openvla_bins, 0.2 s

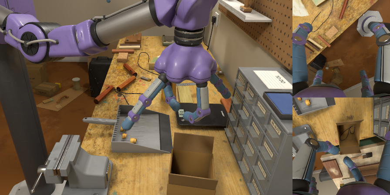R 86 41 622, -1 87 49, 49 43 -76, 25, tips 0 -23 163, 146 0 158, 0 22 163, -146 0 157. L -199 -561 1408, -1 87 50, 3 50 -87, 195, tips 0 110 179, 110 0 179, 0 -110 179, -110 0 179. Camera 1411, 1 -87 -50

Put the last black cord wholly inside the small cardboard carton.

done
